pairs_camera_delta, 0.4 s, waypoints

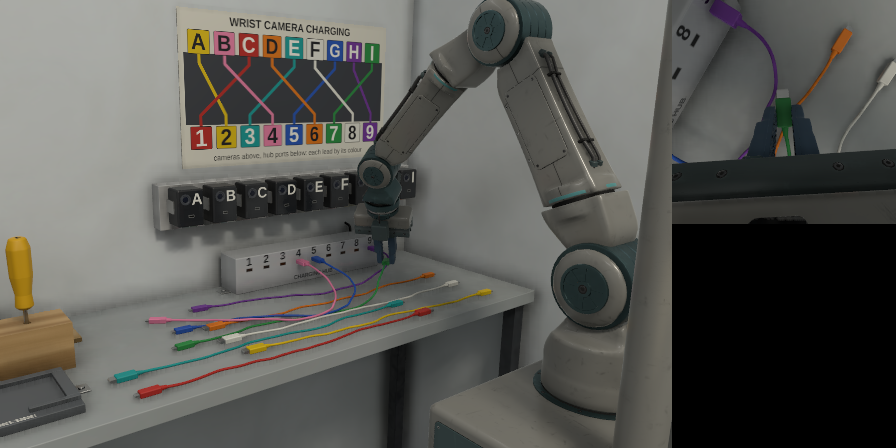R 106 69 1280, 11 80 59, 96 7 -27, 15. Camera 401, 2 -98 -21

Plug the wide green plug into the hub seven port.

position x=-35 y=-5 z=+14 rotation rx=+0.2 ry=-21.4 rz=-4.6 grip=-15
